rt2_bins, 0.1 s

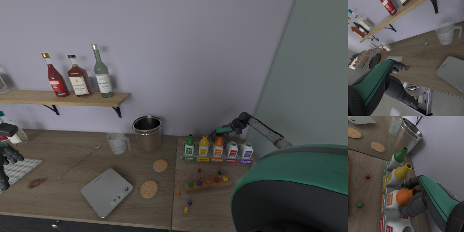R 391 -625 142, -1 0 -100, 94 35 -1, 45, tips 15 17 124, 24 77 125, 6 77 125, -10 40 63, -21 39 57. L 572 207 321, 0 0 -100, -100 0 0, 96, tips 15 12 123, 21 -106 124, 4 -106 125, -13 -107 122, -28 -104 102. Base. Head -36 29. Camera 76 -53 655, 71 -51 -49, -58 -81 0

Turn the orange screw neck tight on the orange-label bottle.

0 128 130 128 129 127 92 174 129 129 128 128 126 128 128 126 128 128 128 127 128 129 126 128 128 128 128 128 128 0 128 128 128 128 128 128 128 128 128 128 128 128 128 128 128 128 128 128 128 128
